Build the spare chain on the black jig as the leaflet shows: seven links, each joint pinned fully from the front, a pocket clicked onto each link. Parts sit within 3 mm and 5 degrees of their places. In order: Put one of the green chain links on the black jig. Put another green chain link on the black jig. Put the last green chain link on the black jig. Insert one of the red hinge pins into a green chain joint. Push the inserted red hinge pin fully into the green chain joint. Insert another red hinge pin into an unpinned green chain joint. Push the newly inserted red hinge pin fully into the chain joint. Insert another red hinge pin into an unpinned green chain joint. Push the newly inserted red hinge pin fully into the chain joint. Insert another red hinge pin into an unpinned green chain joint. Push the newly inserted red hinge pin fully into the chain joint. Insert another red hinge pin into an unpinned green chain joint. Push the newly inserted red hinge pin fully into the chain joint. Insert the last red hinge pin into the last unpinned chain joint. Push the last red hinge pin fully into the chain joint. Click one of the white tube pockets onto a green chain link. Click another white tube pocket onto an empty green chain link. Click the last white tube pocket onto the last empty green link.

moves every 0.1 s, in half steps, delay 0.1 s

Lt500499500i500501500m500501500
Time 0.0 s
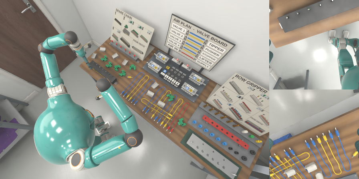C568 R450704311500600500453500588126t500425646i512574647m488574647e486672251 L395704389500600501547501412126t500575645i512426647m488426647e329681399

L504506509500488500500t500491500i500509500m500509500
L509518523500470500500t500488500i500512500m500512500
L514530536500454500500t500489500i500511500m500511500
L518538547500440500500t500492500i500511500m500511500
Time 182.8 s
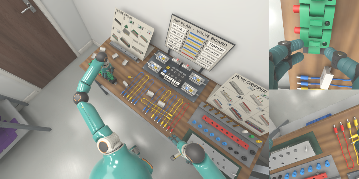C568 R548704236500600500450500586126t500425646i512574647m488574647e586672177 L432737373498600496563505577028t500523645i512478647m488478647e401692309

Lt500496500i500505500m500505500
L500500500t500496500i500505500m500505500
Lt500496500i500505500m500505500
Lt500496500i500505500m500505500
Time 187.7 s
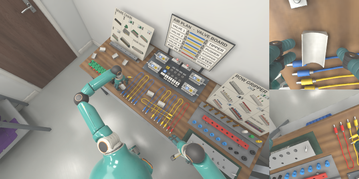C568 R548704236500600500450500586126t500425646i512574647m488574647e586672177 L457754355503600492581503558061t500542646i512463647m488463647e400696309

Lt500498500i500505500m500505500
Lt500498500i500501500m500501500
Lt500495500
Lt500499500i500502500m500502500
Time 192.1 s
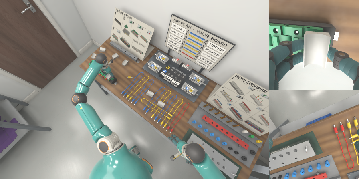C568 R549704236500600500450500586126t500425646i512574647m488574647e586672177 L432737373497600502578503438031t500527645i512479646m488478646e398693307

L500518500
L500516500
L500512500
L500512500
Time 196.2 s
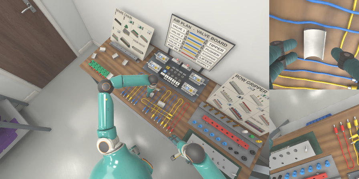C568 R548704236500600500450500586126t500425646i512574647m488574647e586672177 L516749338500600500448500415052t500535645i512466647m488466647e445673320

L498524500
L498526500
L500522500
L500512500
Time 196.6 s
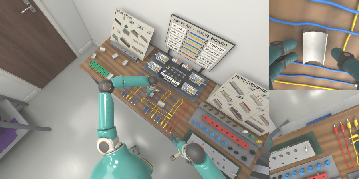C568 R548704236500600500450500586126t500425646i512574647m488574647e586672177 L516754337500600500448500415052t500535645i512466647m488466647e446674320

L500504500
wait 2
L500502500t500496501i500504500m500504500
Li500505500m500505500
L500502500t500495500i500505500m500505500
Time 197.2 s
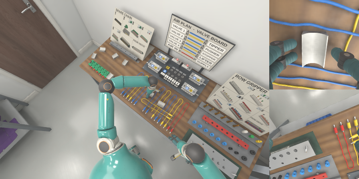C568 R548704236500600500450500586126t500425646i512574647m488574647e586672177 L516755337500600500448500414049t500534645i512467647m488467647e446674320

Lt500495500i500505500m500505500
Lt500495500i500505500m500505500
Lt500495500i500505500m500505500
Lt500495500i500505500m500505500
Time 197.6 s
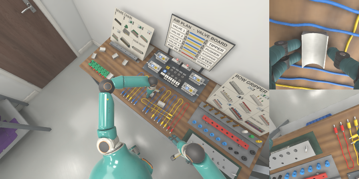C568 R548704236500600500450500586126t500425646i512574647m488574647e586672177 L516755337500600500448500414037t500528646i512473647m488473647e446674320

Lt500495500i500505500m500505500
Lt500498499i500502499m500502499
Lt500493497i500505498m500505498
Lt500488496i500509497m500509497
L500496500t500486495i500510497m500510497
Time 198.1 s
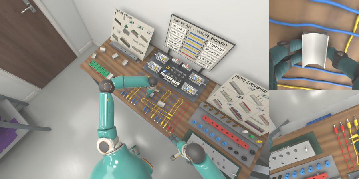C568 R548704236500600500450500586126t500425646i512574647m488574647e586672177 L516755337500600500448500414032t500525645i512476646m488476646e446674320

L498474502t500487496
L493448503500498500500
L477430511500490500500
L456424521500482500500
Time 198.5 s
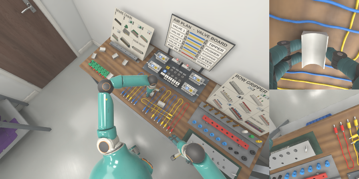C568 R549704236500600500450500586126t500425646i512574647m488574647e586672177 L514747338500600500450500414031t500525645i512476646m488476646e442673319

L438438531500474500500
L424456536500468502500
L415472540500464502500
L412484544502462500500
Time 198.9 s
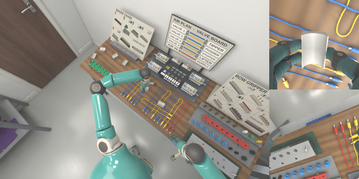C568 R548704236500600500450500586126t500425646i512574647m488574647e586672177 L499735345500600500469500405031t500525645i512476646m488476646e427678318

L410492543502462500500
L410494543500462502500
L410496543500462502500e452524485
L410496543500462502500e456518484
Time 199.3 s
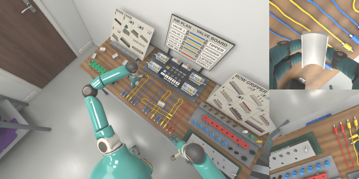C568 R548704236500600500450500586126t500425646i512574647m488574647e586672177 L479733355500600500499500400031t500525645i512476646m488476646e414685315

L410496545500462502500
L410496545500462500500
L410496543502464500500
L410494543502464502500
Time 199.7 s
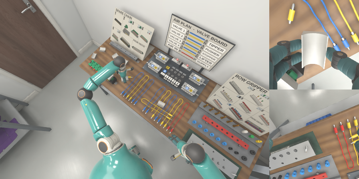C568 R548704236500600500450500586126t500425646i512574647m488574647e586672177 L459732365501600500528500404031t500525645i512476646m488476646e406690312

L410494543500462502500
L410496543500462502500
L410496545502462500500
L410496545502462500500
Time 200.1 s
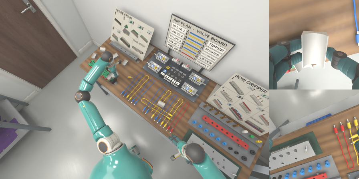C568 R548704236500600500450500586126t500425646i512574647m488574647e586672177 L439731374500600500554499416031t500525645i512476646m488476646e403691311

L412498544502464502500
L419504541502466502500
L442518528500476502500
L470528516502486502500
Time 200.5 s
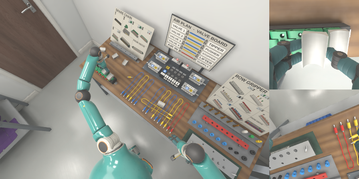C568 R548704236500600500450500586126t500425646i512574647m488574647e586672177 L420731383501600500575499434031t500525645i512476646m488476646e406690312

L488520508
hold
hold
hold
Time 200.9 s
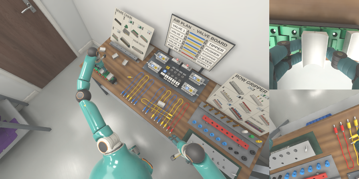C568 R548704236500600500450500586126t500425646i512574647m488574647e586672177 L417735385500600500577501436031t500525645i512476646m488476646e405691312

L502506500
L502512500500502498500
L502516500
L500518500e495498495
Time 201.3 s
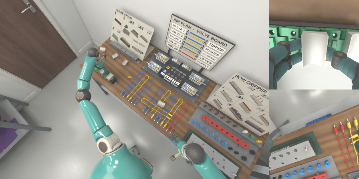C568 R548704236500600500450500586126t500425646i512574647m488574647e586672177 L418736385500600501577500436031t500525645i512476646m488476646e405692312

L500518500
L500516500
L500512500
L500512500
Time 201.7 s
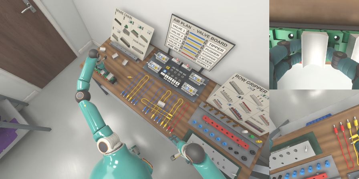C568 R548704236500600500450500586126t500425646i512574647m488574647e586672177 L417740385500600501577500436031t500524645i512476646m488476646e404691311

L502510500500500500500
hold
L500504502
L500498502
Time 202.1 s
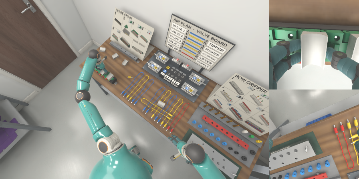C568 R548704235500600500450500586126t500425646i512574647m488574647e586672177 L417740385500600501577501436031t500524644i512475646m488475646e404691311

hold
hold
L502498500
hold
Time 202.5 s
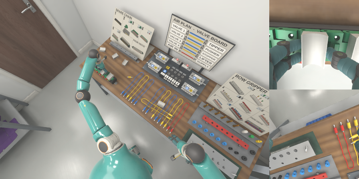C568 R548704236500600500450500586126t500425646i512574647m488574647e586672177 L417739385500600501577501436031t500524645i512475646m488475646e404691311

hold
Lt500492498i500507498m500507498
L500498500t500498500i500502500m500502500
Lt500501500i500499500m500499500
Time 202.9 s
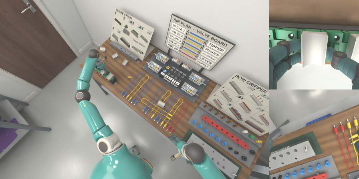C568 R548704236500600500450500586126t500425646i512574647m488574647e586672177 L417739385500600501577501436032t500525645i512475646m488475646e404691311

L502494500t500502500i500497500m500497500
L507474497500502500500t500503500i500496500m500496500
L517456489500506500500t500505500i500495500m500495500
L545462471500516500500t500508500i500493500m500493500
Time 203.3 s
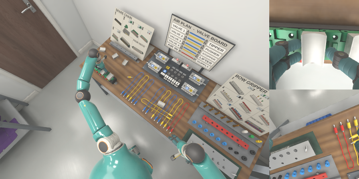C568 R548704236500600500450500586126t500425646i512574647m488574647e586672177 L419735384500600501576500435039t500528645i512472646m488472646e404690311

L573478457500526500500t500507500
L583492451500530502500
L588502448498530502500
L588508448498530500500
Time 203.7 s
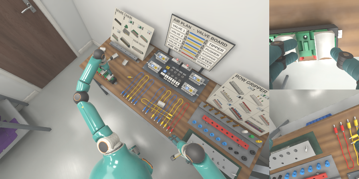C568 R548704236500600500450500586126t500425646i512574647m488574647e586672177 L434731375499600501562502421052t500535645i512466646m488466646e402691309

L588508448498530498500
L588508448498530498500
L588506448498530500500
L588506448498530500500
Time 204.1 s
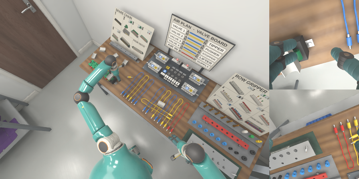C568 R548704236500600500450500586126t500425646i512574647m488574647e586672177 L454733364500600501542501409052t500535645i512465646m488466646e404691311

L588508448498530498500
L585508449498528498500
L585506449498528500500
L588506448498530500500
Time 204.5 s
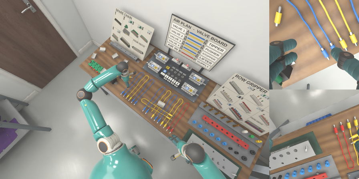C568 R548704236500600500450500586126t500425646i512574647m488574647e586672177 L473734352500600501521501402052t500535645i512465646m488466646e411687314

L588506448498530498500
L585506449500530498500
L585506449500530498500
L587508450498530500500
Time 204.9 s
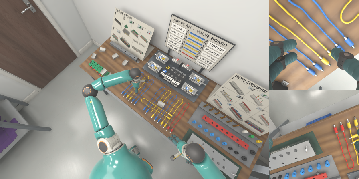C568 R548704236500600500450500586126t500425646i512574647m488574647e586672177 L493736341500600501497501400052t500535645i512465646m488466646e423680318

L587508450498530500500
L587508450500530498500
L585506449500530498500e578472501
L585508449498528500500
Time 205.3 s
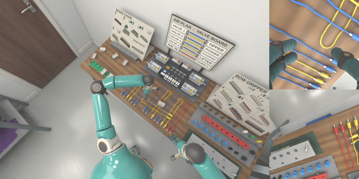C568 R548704236500600500450500586126t500425646i512574647m488574647e586672177 L513738329500600501474501403052t500535645i512465646m488466646e441671319

L585514451498528500500
L582522453500528498500
L573532457500526498500
L550538470500518498500
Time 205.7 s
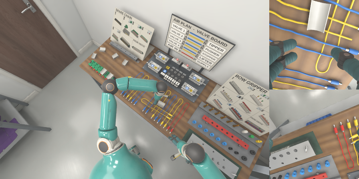C568 R549704236500600500450500586126t500425646i512574647m488574647e586672177 L531742318500600500454500411052t500535645i512465646m488466646e460668316

L526536483498508498500
L510522494498504498500
hold
L500500500
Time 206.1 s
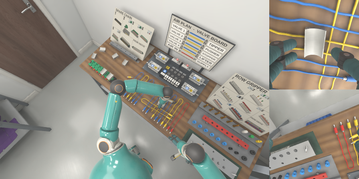C568 R548704236500600500450500586126t500425646i512574647m488574647e586672177 L537748315500600500448500415052t500535645i512465646m488466646e464668316

hold
L500502500
L500514500
L500528500502500502500
L498532500502502502500
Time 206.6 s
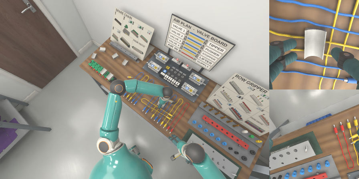C568 R548704236500600500450500586126t500425646i512574647m488574647e586672177 L537749315501600500448500415052t500535645i512465646m488466646e464669316

L500526500
L498516500
hold
L500500500
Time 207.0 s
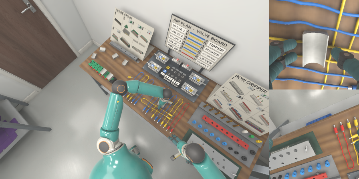C568 R548704236500600500450500586126t500425646i512574647m488574647e586672177 L536755315500600500447500415052t500535645i512465646m488466646e466670316

hold
Lt500496500i500504500m500504500
L500500498t500495500i500505500m500505500
L502502498
Lt500495500i500505500m500505500
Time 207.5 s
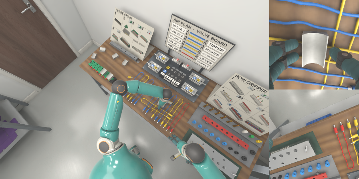C568 R548704236500600500450500586126t500425646i512574647m488574647e586672177 L537755315500600500447500415044t500531645i512469646m488469646e466670316

Lt500495500i500505500m500505500
Lt500495500i500505500m500505500
Lt500495500i500505500m500505500
Lt500495500i500504500m500504500
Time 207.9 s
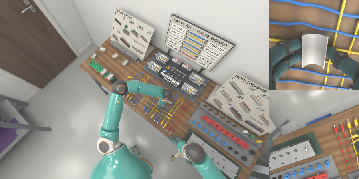C568 R548704236500600500450500586126t500425646i512574647m488574647e586672177 L537755315500600500447500415033t500526646i512475647m488475647e467670316

Lt500498500i500501500m500501500
Lt500494498i500504499m500505499
Lt500489496i500508497m500509497
L500496500t500487495i500510497m500510497e497506503
L498474500t500487496i500511497m500511497
L493448503500496500500
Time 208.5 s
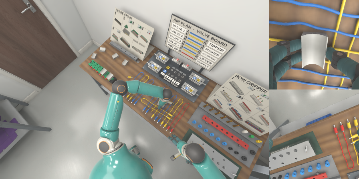C568 R549704236500600500450500586126t500425646i512574647m488574647e586672177 L537754315500600500447500415031t500524645i512475646m488475646e465670316

L478428505500488500500
L459424509500476500500
L433444516500462500500
L413466521500450502500
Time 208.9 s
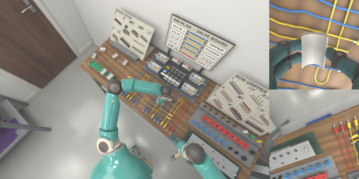C568 R549704236500600500450500586126t500425646i512574647m488574647e586672177 L530739316500600500459501409031t500524645i512476646m488475646e453667317

L404476524500444502500
L405478522500444502500
L407480522500444502500
L406480524500444502500
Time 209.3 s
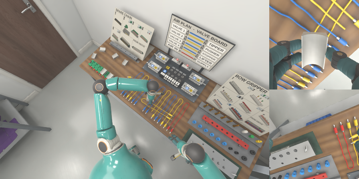C568 R548704236500600500450500586126t500425646i512574647m488574647e586672177 L509733321500600500500500400031t500524645i512476646m488476646e431674318

L404478524500444502500
L404478524500444502500
L406478524500444502500e425550479
L406478524500444502500e432544474
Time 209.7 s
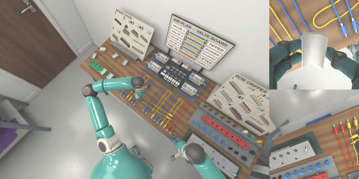C568 R548704236500600500450500586126t500425646i512574647m488574647e586672177 L488729327501600500543499410031t500524645i512476646m488476646e412687315

L404478524499446504500e439536472
L413482523502450502500e442518466
L441506515502464502500e456498470
L470524508500482502500e474496480
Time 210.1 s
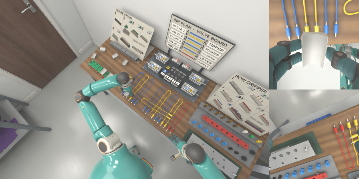C568 R548704236500600500450500586126t500425646i512574647m488574647e586672177 L468725332501600500574499433031t500524645i512476646m488476646e400692308

L491520504500494502500
hold
hold
hold
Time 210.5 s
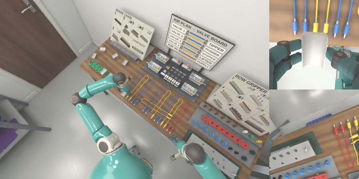C568 R548704236500600500450500586126t500425646i512574647m488574647e586672177 L466729332500600499577500437031t500524645i512476646m488476646e398692307

hold
B499502500
B499506500
L498500500 B498509500
B497513500
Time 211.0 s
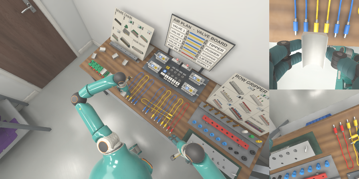C568 R547704237500600500450500586126t500425646i512574647m488574647e585672179 L465728333499600500577500436031t500524645i512476646m488476646e397692309

B496517500
B495520500
B494522500
B493525500
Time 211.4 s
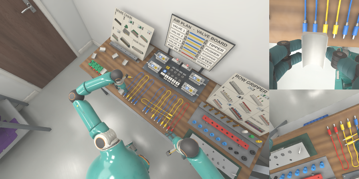C568 R542704243500600500450500586126t500425646i512574647m488574647e579672185 L459729339499600500577500436031t500524645i512476646m488476646e391692315

B493528500
B492531501
B492533501
B492534500
